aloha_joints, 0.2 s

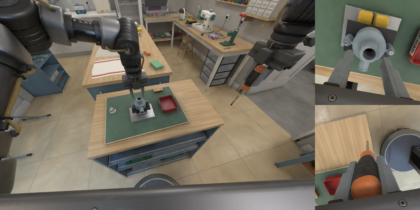R joints 154 41 -139 113 -75 40 -137, 439 -372 328, 0 -1 -100, -97 -23 0, 29. L joints 116 8 -115 93 -69 25 7, 535 84 173, 0 1 -100, 24 -97 -1, 43. Torso joints 737. Base. Head -2 50. Camera 128 -5 569, 65 -3 -76, -4 -100 0
[2.026, 0.141, -2.001, 1.618, -1.200, 0.436, 0.127, 0.39, 2.694, 0.708, -2.425, 1.964, -1.310, 0.706, -2.390, 0.26, 0.737, 0.000, 0.000, 0.000, -0.041, 0.868]

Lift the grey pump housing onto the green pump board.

[2.025, 0.138, -1.998, 1.614, -1.199, 0.435, 0.129, 0.39, 2.695, 0.707, -2.424, 1.965, -1.310, 0.708, -2.389, 0.00, 0.737, 0.000, 0.000, -0.001, -0.041, 0.868]
